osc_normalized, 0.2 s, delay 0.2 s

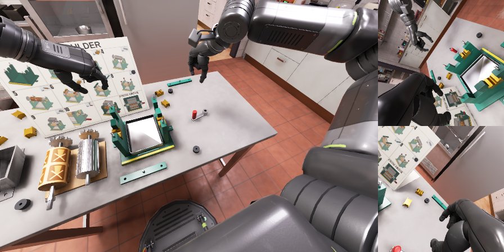R 532 -261 992, 0 -4 -100, 98 18 -1, 26, tips 15 18 124, 15 75 125, 7 44 74, -10 40 66, -21 39 59. L 536 84 1016, 31 1 -95, -3 100 0, 22, tips 15 -21 124, 15 -73 125, 7 -43 74, -10 -40 66, -22 -39 59. Base. Camera 140 -35 1266, 53 -29 -80, -40 -91 6

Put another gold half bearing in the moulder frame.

[0.190, 0.148, -0.152, -0.088, -0.009, 0.035, 0.45, 0.000, 0.000, 0.000, 0.000, 0.000, 0.000, 0.000, 0.000, 0.000, 0.000, 0.000, 0.000, 0.000, 0.000, 0.000, -0.023, 0.163, -0.004, -0.041, 0.062, 0.309, 0.54, 0.000, 0.000, 0.000, 0.000, 0.000, 0.000, 0.000, 0.000, 0.000, 0.000, 0.000, 0.000, 0.000, 0.000, 0.000, 0.000, 0.000, 0.000]
